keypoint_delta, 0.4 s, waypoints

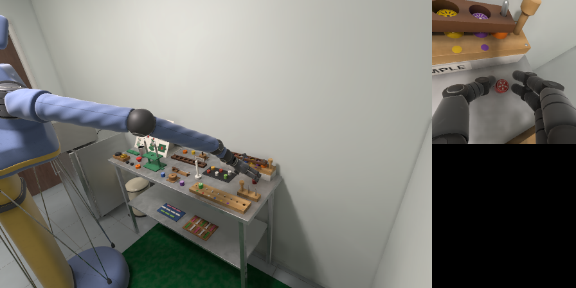R 179 806 1174, 65 73 20, 53 -25 -81, 31, tips 0 -27 176, 15 26 178, -15 26 178. Base. Camera 1702, -3 43 90, 100 8 0

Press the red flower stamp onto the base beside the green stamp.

R501513500502500493494504504t500501501i500495500m500494500 B500500500
